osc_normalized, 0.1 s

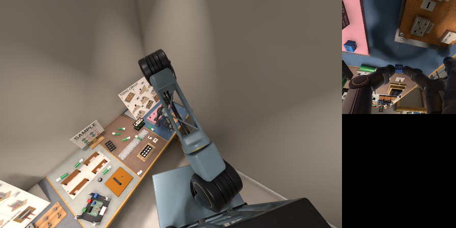R 625 111 43, -37 30 -88, -62 -79 -1, 15, tips 0 -21 176, 30 105 171, 0 18 178, -30 105 171. Base. Camera 15 184 924, 62 -17 -77, -26 -97 0

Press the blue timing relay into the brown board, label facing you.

[0.000, 0.000, 0.056, 0.000, 0.000, 0.000, 0.99, 0.000, 0.000, 0.000, 0.000, 0.000, 0.000, 0.000, 0.000, 0.000, 0.000, 0.000, 0.000, 0.000, 0.000, 0.000]
